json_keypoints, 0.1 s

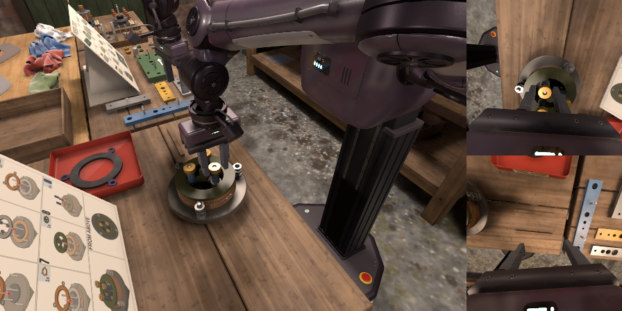R 408 -307 173, 0 1 -100, 18 -98 -1, 80. L 435 11 124, 0 0 -100, 100 2 0, 34. Base. Camera 574 424 537, -30 -68 -66, -90 44 -5
{"right": {"points": [408.2, -307.9, 292.6, 399.3, -258.0, 172.9, 417.2, -356.5, 172.3]}, "left": {"points": [434.5, 11.3, 243.9, 461.5, 11.8, 123.9, 407.5, 10.9, 123.9]}, "base": [0.0, 0.0, 0.000]}

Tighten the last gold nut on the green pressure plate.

{"right": {"points": [408.4, -307.9, 292.1, 399.4, -258.0, 172.4, 417.3, -356.5, 171.8]}, "left": {"points": [434.7, 11.1, 242.9, 458.6, 23.6, 122.9, 410.6, -1.3, 123.0]}}
